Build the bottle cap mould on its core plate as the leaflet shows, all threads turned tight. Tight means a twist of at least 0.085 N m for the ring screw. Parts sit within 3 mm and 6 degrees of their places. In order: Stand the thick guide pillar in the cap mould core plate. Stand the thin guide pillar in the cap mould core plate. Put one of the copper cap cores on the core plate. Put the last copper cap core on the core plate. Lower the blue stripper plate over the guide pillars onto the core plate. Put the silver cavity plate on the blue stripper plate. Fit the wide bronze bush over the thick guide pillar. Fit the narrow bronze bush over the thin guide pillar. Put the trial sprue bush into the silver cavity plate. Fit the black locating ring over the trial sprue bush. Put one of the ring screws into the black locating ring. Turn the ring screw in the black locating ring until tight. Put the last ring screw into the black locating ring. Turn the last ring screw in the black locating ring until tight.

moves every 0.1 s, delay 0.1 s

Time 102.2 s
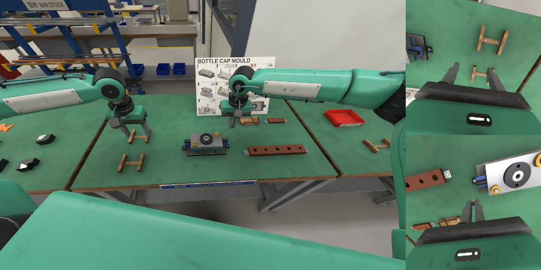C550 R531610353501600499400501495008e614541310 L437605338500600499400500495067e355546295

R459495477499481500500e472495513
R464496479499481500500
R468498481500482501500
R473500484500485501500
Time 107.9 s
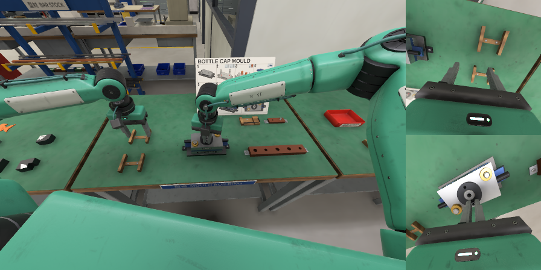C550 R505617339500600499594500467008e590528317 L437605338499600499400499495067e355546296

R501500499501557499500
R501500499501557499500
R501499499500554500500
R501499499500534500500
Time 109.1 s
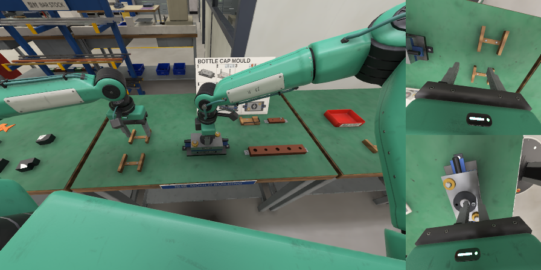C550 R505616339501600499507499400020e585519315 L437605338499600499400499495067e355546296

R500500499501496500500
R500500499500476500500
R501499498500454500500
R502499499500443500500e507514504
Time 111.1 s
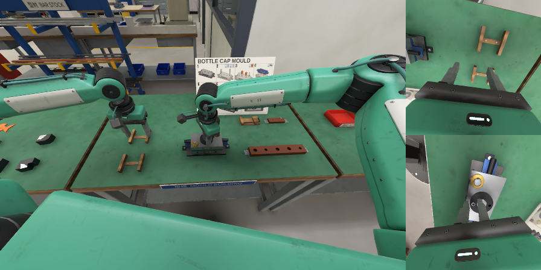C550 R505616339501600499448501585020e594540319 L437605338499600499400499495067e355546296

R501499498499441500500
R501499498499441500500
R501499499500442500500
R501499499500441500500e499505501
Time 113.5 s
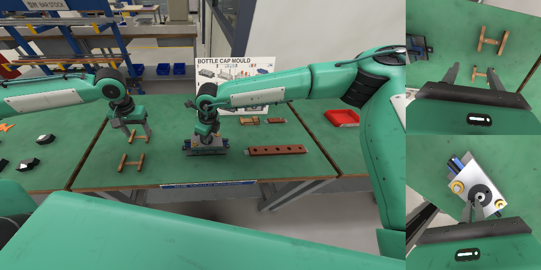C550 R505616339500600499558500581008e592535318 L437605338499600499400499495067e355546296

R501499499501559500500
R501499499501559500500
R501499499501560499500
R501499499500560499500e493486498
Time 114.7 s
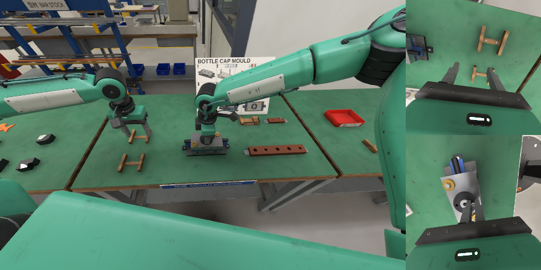C550 R505617339501600499502499400008e585519315 L437605338499600499400499495067e355546296

hold
R501499499500500500512
hold
hold
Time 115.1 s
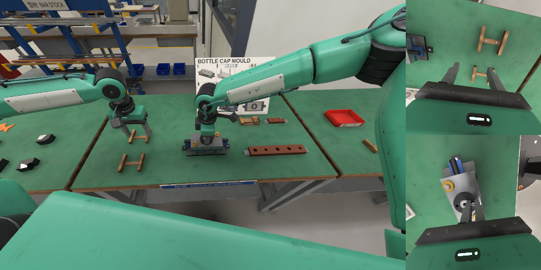C550 R505617339501600499500499400014e585519315 L437605338499600499400499495067e355546296

hold
R501499498500496500500
R501499498500476500500
R501499499500454500500e505510503
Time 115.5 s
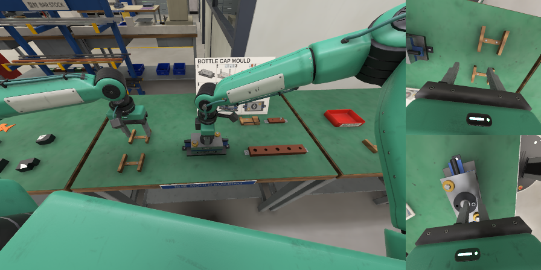C550 R505616339501600499502499400020e585519315 L437605338499600499400499495067e355546296

R501499499500443500500
R500499499500442500500
R501500499500442500500
R501499499499441501500
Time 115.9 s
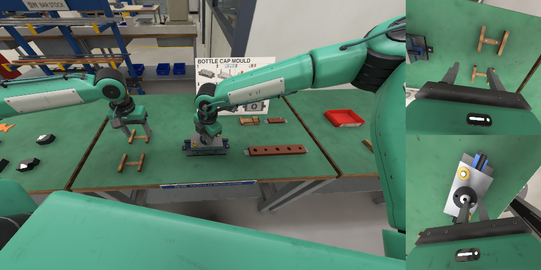C550 R505617339501600499570499429020e588524316 L437605338499600499400499495067e355546296

R500499499499441501500
R501500499500441500500
R501499499500441500500
R501499498500441500500e502509502
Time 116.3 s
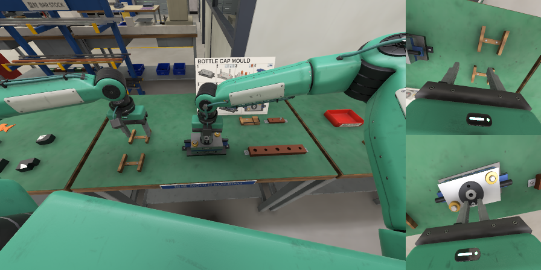C550 R505617339501600499598499519020e591532318 L437605338499600499400499495067e355546296

R500499499500442501500
R500500499500442500500
R501500499500442500500
R501498499500441500500
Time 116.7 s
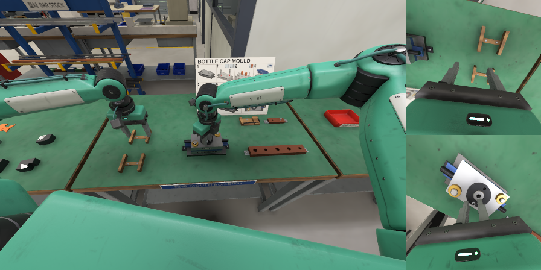C550 R505617339501600499558500582020e592535318 L437605338499600499400499495067e355546296

R501499498499441500500
R501499499499441500500e501507501
R501499499499441500500
R500499499500442501500
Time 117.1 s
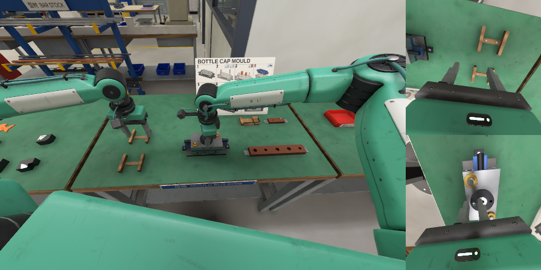C550 R505617339501600499474501597020e593539319 L437605338499600499400499495067e355546296

R500499499500442501500
R501499499500441500500
R501500499499441500500e499505501
R501500499499441500500
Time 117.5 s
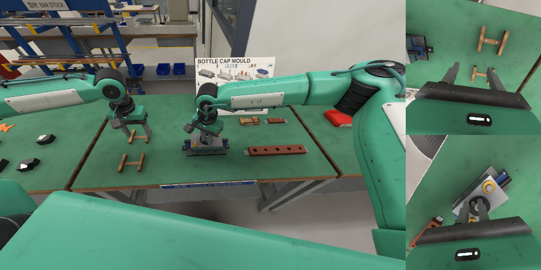C550 R505617339501600499405501532020e594543319 L437605338499600499400499495067e355546296

R501499499500441500500
R501499498500446500480
R501499498500466500500
R500499499500487500500
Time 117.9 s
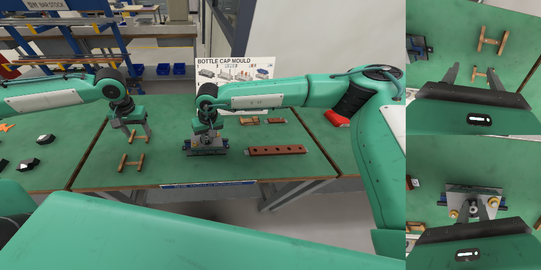C550 R505616339501600499408500460014e595545319 L437605338499600499400499495067e355546296

hold
R501499499500504500500
R501499499500524500500
R501499499501546500500e498495500
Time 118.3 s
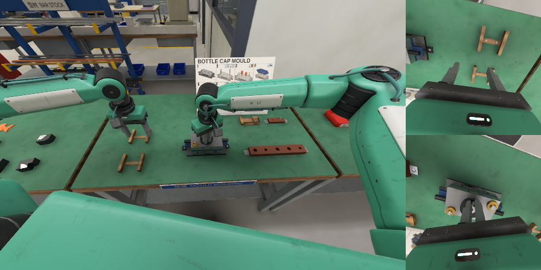C550 R505616339501600499412500452008e595545319 L437605338499600499400499495067e355546296

R501499499501557500500
R501499499501559500500
R501499499501559500500e496493500
R501499499501558500500
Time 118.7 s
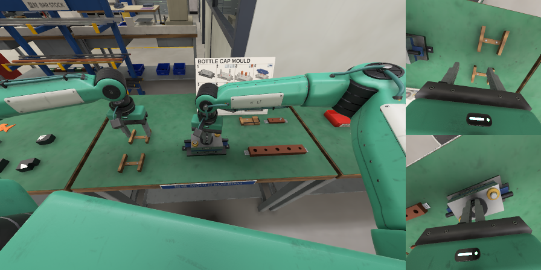C550 R505617339501600499403501526008e594543319 L437605338499600499400499495067e355546296

R501499499501558500500
R501499499500559500500e496494500
R501499499500559500500
R501499499501559500500
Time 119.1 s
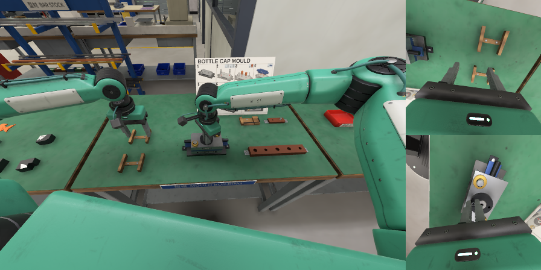C550 R505617339501600499458501591008e593540319 L437605338499600499400499495067e355546296

R501499499501558500500
R501499499501559499500e497490499
R501499499501559499500
R501499499501559500500
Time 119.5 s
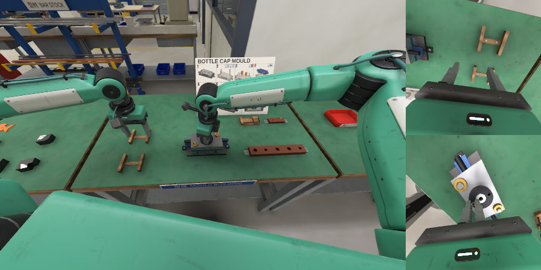C550 R505617339500600499542501591008e593536318 L437605338499600499400499495067e355546296

R501499499501558500500e496490499
R501499499500558500500
R501499498500558500500
R501499498500559499500e493487498
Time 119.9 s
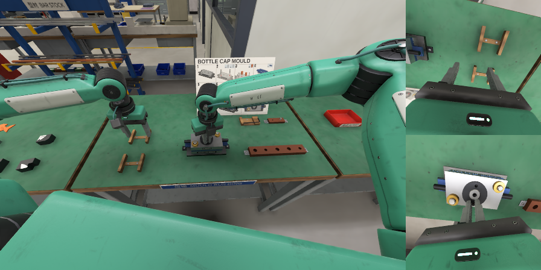C550 R505617339500600499597500526008e591532318 L437605338499600499400499495067e355546296

R501499498500559499500
R501499498501559499500
R501499499501558500500
R501499499500558500500
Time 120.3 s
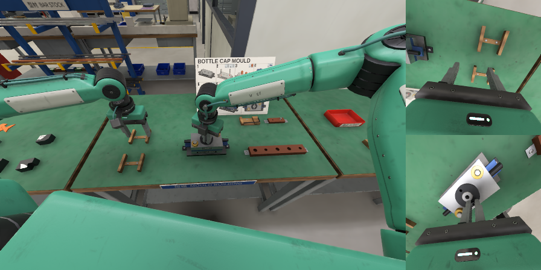C550 R505617339501600499582499442008e589526317 L437605338499600499400499495067e355546296

R501499499500559500500
R501499499500555500500e490485497
R501499499500535500500
hold
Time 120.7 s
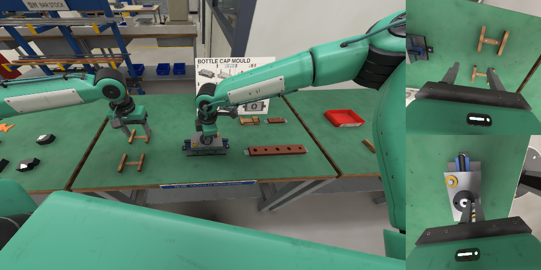C550 R505617339500600499511499401008e586521315 L437605338499600499400499495067e355546296

hold
hold
R501499499501500499512
hold
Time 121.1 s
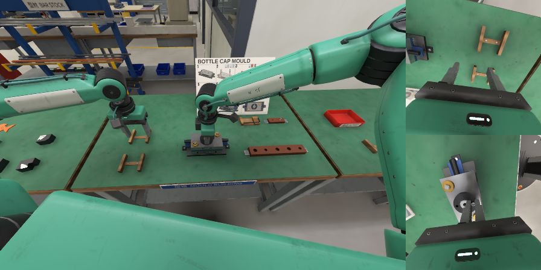C550 R505617339500600499500499400008e585520315 L437605338499600499400499495067e355546296

R501499499500500500500
hold
hold
hold
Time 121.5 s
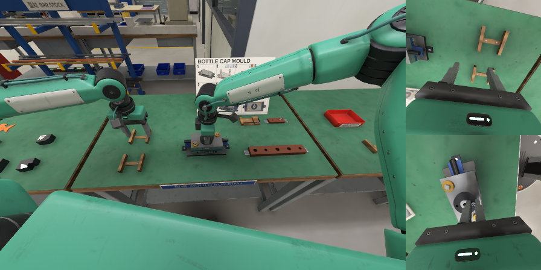C550 R505617339501600499500499400019e585519315 L437605338499600499400499495067e355546296

hold
hold
R500499498500487500500
R500499498500464500500
R501499499500448500500
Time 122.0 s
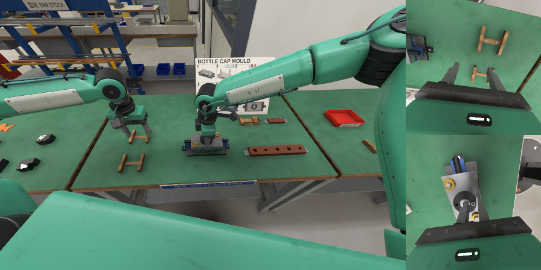C550 R505617339501600499514499401020e585520315 L437605338499600499400499495067e355546296

R501499500500442500500
R501499499500441500500
R501499498499441501500
R501499499499441501500
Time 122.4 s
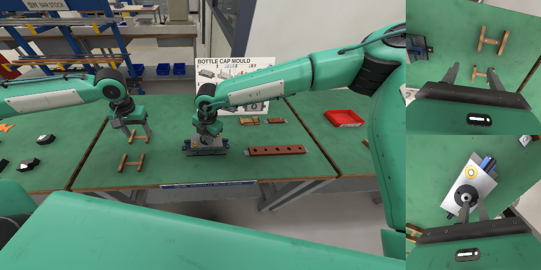C550 R505617339501600499584499446020e588526317 L437605338499600499400499495067e355546296

R501500499500442500500
R500499499500441500500e502510502
R500499498500441500500
R501499499500442501500
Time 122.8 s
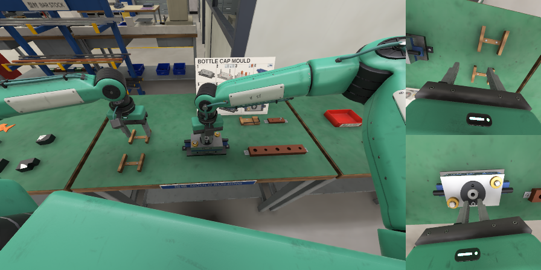C550 R505616339501600499595499530020e591532318 L437605338499600499400499495067e355546296

R501500499500442501500
R501500499500441500500
R501499499500441500500e502507501
R500499499499441500500
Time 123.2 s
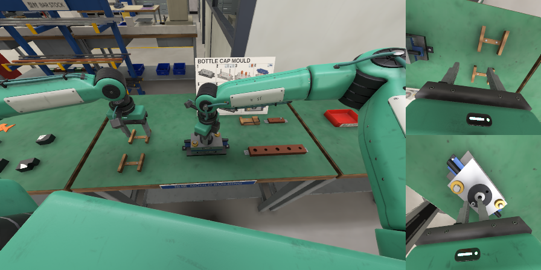C550 R505617339501600500528500596020e593537318 L437605338499600499400499495067e355546296

R500498499499442500500
R501499499500441500500
R501500499500441501500
R501499498500442500500e501507501
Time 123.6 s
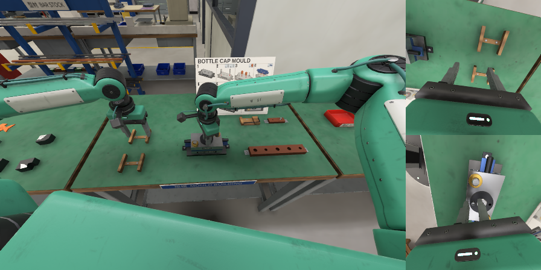C550 R505616339500600499444501583020e594541319 L437605338499600499400499495067e355546296

R501499499500442500500
R500499499499441500500
R501500499499441500500
R501499499500441500500e499505501
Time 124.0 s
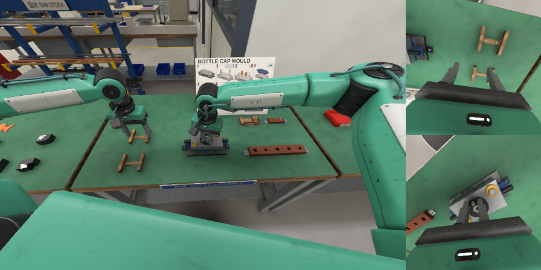C550 R505616339501600499402501522020e594543319 L437605338499600499400499495067e355546296

R501499499500442500500
R500499498500455500480
R501500498500477500500
R501499499
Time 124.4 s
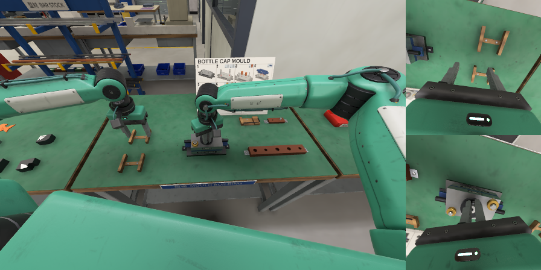C550 R505617339501600500412501452009e595545319 L437605338499600499400499495067e355546296

hold
R501499499500514500500
R501499499500537500500e498496500
R501499499500553500500
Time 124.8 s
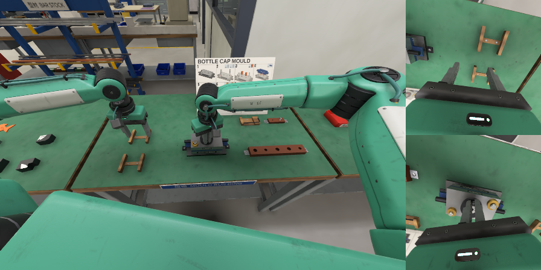C550 R505617339501600499407500463008e595545319 L437605338499600499400499495067e355546296

R501499499501558500500
R501499499501558500500e497494500
R501499499501558500500
R501499499501559500500
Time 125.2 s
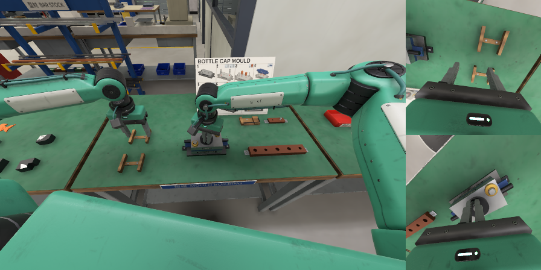C550 R505616339501600499417501555008e594542319 L437605338499600499400499495067e355546296

R501499499500559500500e496494500
R501499499500559500500
R501499499501559500500
R501499499501559500500
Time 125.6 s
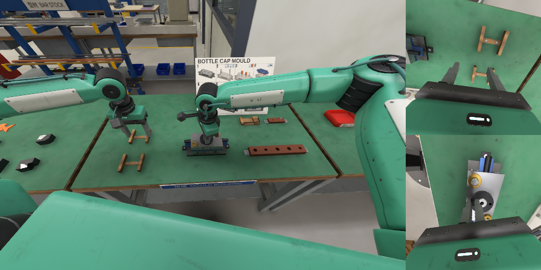C550 R505616339501600499478501598008e594539319 L437605338499600499400499495067e355546296

R501499499501559500500e497490499
R501499499501559499500
R501499499500559499500
R501499499500559500500
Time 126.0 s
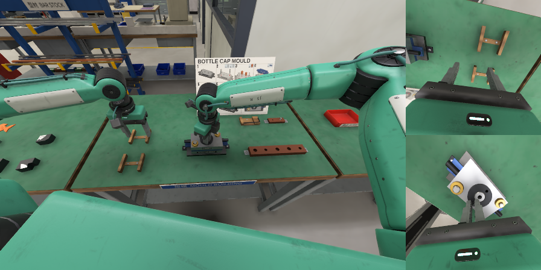C550 R505617339501600499569500572008e592535318 L437605338499600499400499495067e355546296

R501499499501558500500e496491499
R501499499501558500500
R501499499501559499500e495487498
R501499499501559499500
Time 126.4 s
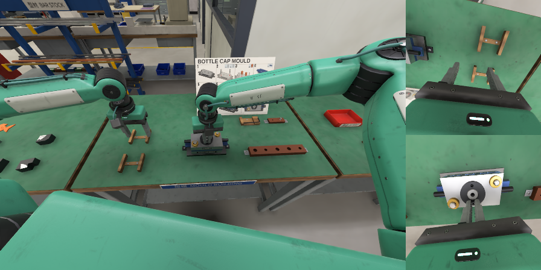C550 R505617339500600499600500504008e591532318 L437605338499600499400499495067e355546296

R501500498500559499500
R501499498500558500500
R501499498500559500500e491487498
R501499498501559500500
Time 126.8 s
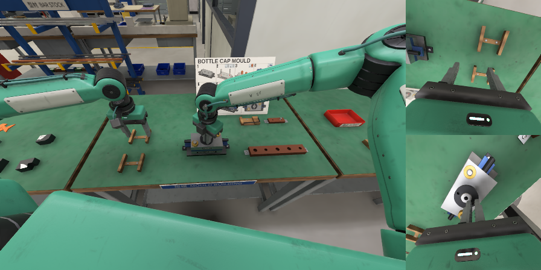C550 R505617339500600499568499426008e589527317 L437605338499600499400499495067e355546296

R501499498501559499500
R501499498500546500500
R501499498500522500500
hold
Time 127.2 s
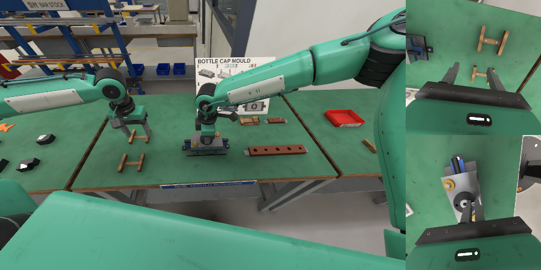C550 R505617339500600500501500400008e586521315 L437605338499600499400499495067e355546296

R501499498500500500500
hold
R501499498500500500512
hold
R501499499500499500500
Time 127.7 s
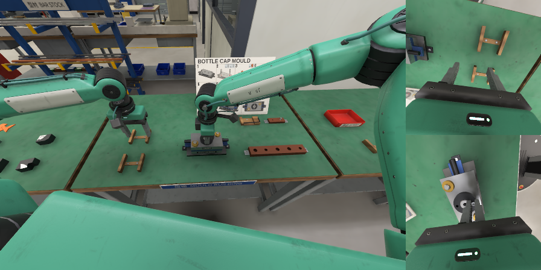C550 R505617339501600500499500400011e586520315 L437605338499600499400499495067e355546296

hold
R500499499500486500500
R500499499500464500500
R501499499499448500500
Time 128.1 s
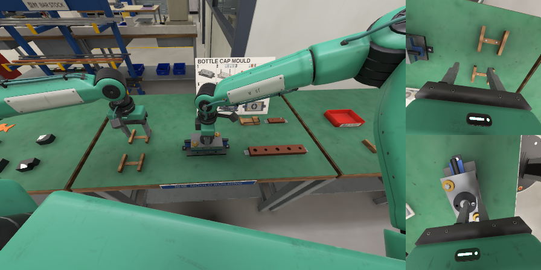C550 R505617339501600499507499400020e586521316 L437605338499600499400499495067e355546296

R502500499499442500500
R501499499500441501500
R500499498500441501500e504513503
R500499498500441500500
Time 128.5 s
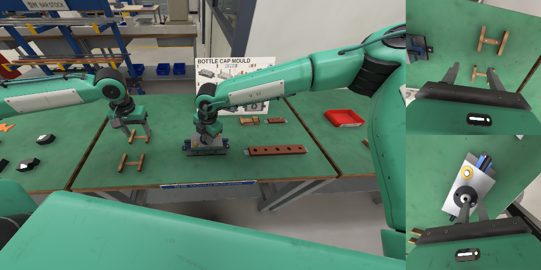C550 R505617339501600499577499437020e589527317 L437605338499600499400499495067e355546296

R501499499500442500500
R501499500500442500500
R501500499500441500500
R501499499500441500500e502510502
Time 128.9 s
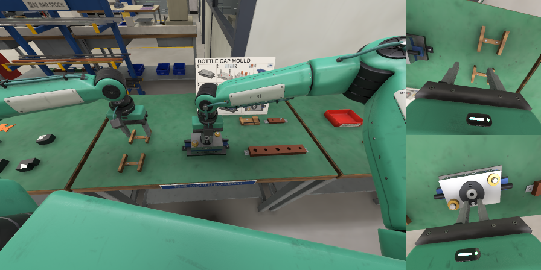C550 R505617339501600499598499518020e591532318 L437605338499600499400499495067e355546296

R501499498499441500500
R500499499499441501500
R500500499499441501500
R501500499500442500500e501508501
